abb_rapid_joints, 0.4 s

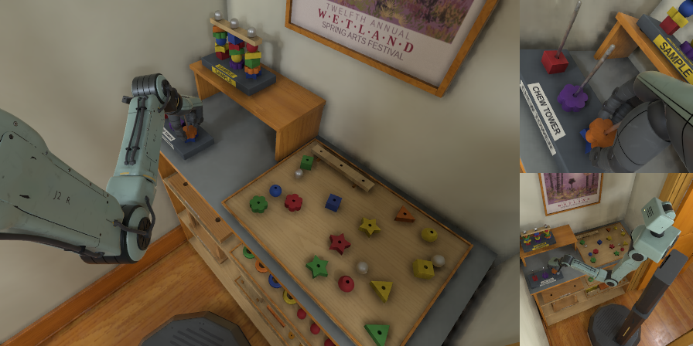R joints -23 9 99 -12 -72 19, 603 204 69, 0 0 -100, 100 8 0, 38, tips 19 27 148, 32 85 149, 7 83 150, -13 52 67. Torso joints 833. Base. Camera 55 -283 678, 59 25 -76, 39 -92 0
MoveAbsJ [-23.4,9.0,98.5,-11.5,-72.3,18.7], vmax, fine, tool0;
g_MoveTo 38.1;
Set_thumb [18.9,26.8,148.3];
Set_index [31.6,84.6,149.4];
Set_middle [7.0,83.4,150.0];
Set_ring [-13.4,51.8,67.0];
Set_torso [832.7];
Set_base [0.0,0.0,0.0];

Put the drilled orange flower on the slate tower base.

MoveAbsJ [-23.4,9.0,98.5,-11.5,-72.2,18.7], vmax, fine, tool0;
g_MoveTo 44.6;
Set_thumb [19.0,22.7,148.4];
Set_index [31.0,89.0,149.5];
Set_middle [6.9,87.6,150.0];
Set_ring [-13.4,51.8,66.9];
Set_base [0.2,0.0,0.0];
